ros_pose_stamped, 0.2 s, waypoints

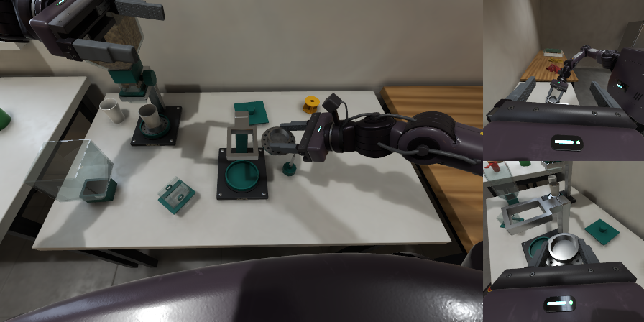R 453 -158 161, 51 69 -51, 83 -56 8, 57. L 473 87 426, -25 -97 -7, -97 25 0, 110. Base. Camera 123 -11 588, 54 -8 -84, -14 -99 0
right_pose: {position: {x: 0.4532, y: -0.1584, z: 0.1612}, orientation: {x: -0.758, y: -0.425, z: -0.452, w: 0.203}}
right_gripper: {position: 0.0574}
left_pose: {position: {x: 0.4730, y: 0.0868, z: 0.4258}, orientation: {x: 0.447, y: -0.579, z: 0.417, w: 0.539}}
left_gripper: {position: 0.1100}
base: {forward: 0.0000, left: 0.0000, turn_left: 0.000}

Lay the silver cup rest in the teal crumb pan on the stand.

right_pose: {position: {x: 0.4164, y: -0.1329, z: 0.1312}, orientation: {x: -0.769, y: -0.409, z: -0.444, w: 0.209}}
right_gripper: {position: 0.0542}
left_pose: {position: {x: 0.4737, y: 0.0874, z: 0.4255}, orientation: {x: 0.447, y: -0.579, z: 0.418, w: 0.539}}
base: {forward: 0.0003, left: 0.0007, turn_left: 0.000}
